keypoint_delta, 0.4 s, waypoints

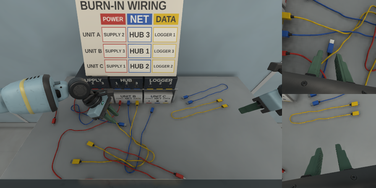R 383 350 245, -10 95 29, 94 0 34, 30. L -125 487 290, 49 87 -8, -16 0 -99, 28. Base. Head 0 48. Camera 546, 0 74 67, 100 0 0

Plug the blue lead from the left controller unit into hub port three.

R500500500 L505506501498500497500500497 B500500500
